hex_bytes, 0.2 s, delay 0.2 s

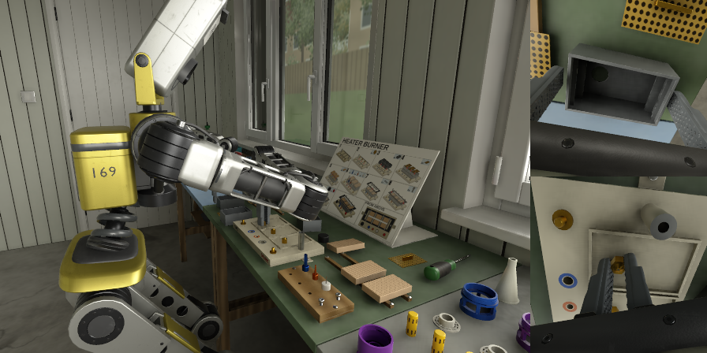R -7 363 912, -1 100 0, 72 1 70, 14. L -141 364 1159, 0 100 0, -91 0 -41, 110. Base. Camera 398, 0 23 97, 100 1 0

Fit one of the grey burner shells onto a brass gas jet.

800800800800800800C3D80080080080080080029E800800800
